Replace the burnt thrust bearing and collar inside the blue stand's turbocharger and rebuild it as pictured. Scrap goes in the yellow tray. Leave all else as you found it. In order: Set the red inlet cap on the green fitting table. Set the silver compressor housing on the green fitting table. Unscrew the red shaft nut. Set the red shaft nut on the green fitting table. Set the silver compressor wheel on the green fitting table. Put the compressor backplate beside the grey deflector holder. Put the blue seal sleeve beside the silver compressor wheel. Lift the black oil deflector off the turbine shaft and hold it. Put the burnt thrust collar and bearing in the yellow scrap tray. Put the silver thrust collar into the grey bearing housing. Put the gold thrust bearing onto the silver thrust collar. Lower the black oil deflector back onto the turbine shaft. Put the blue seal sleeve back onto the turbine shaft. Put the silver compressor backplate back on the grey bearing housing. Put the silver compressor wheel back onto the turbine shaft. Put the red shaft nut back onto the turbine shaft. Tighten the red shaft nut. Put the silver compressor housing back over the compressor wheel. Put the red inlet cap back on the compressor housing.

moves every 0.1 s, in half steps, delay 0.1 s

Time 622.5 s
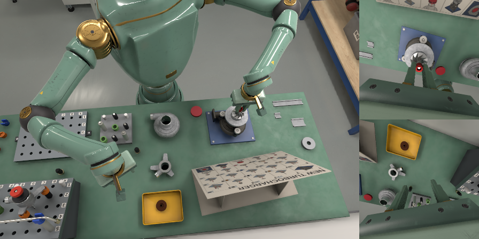C566 R453697282500600500419500442058e393661318 L561712352500600500400500500017e592646416

L498498501500614500500
L500498500500612500500
L500498500498614501500
L499500503498614501500
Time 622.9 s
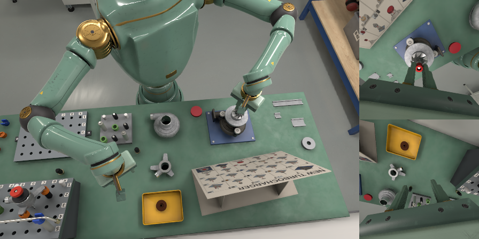C566 R453697282500600500419500442058e393661318 L561712352500600500433500574017e593653416

L499500503500612500500
L498500501500614500500
L500500500501614502500
L500500500501612502500
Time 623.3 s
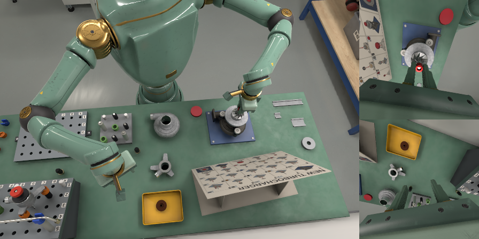C566 R453697282500600500419500442058e393661318 L561712352500600500511500599017e593659417

L499500503500614500500
L499500503500614500500e494538500
L498500501500614500500
L500500500501612502500
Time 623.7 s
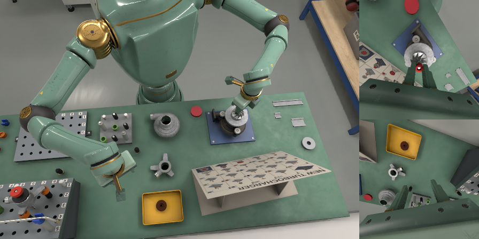C566 R453697282500600500419500442058e393661318 L561712352500600500581500558017e592666417

L501500502501612502500
L499500503500614500500
L498500501500614500500
L500500500500614500500
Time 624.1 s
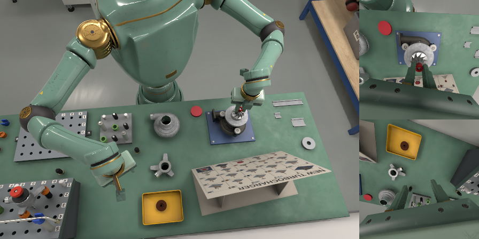C566 R453697282500600500419500442058e393661318 L561712352501600500598499479017e590673417

L500500500501606502500e486534497
L500500500500566500500
L498500501500524500500
hold
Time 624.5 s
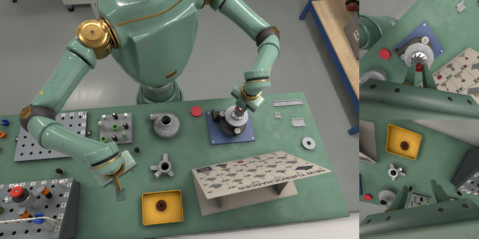C566 R453697282500600500419500442058e393661318 L561712352500600500568500427017e587678416

L501500502500500500500
hold
L501500502500500500510
L498500501500500500509
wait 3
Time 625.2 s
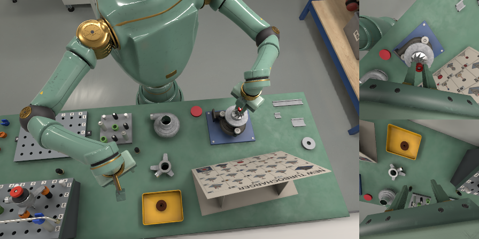C566 R453697282500600500419500442058e393661318 L561712352500600500568500426025e587679416

L501498502
L501498502500492500500
L500498500500454500500
L500498500500412500500
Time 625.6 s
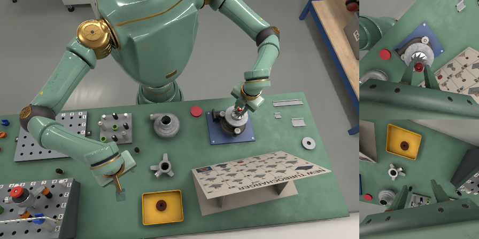C566 R453697282500600500419500442058e393661318 L561712352500600500569500428026e588678416

L501498502500390500500e512472504
L501498502499386498500
L500500500499388498500
L498500501500388500500
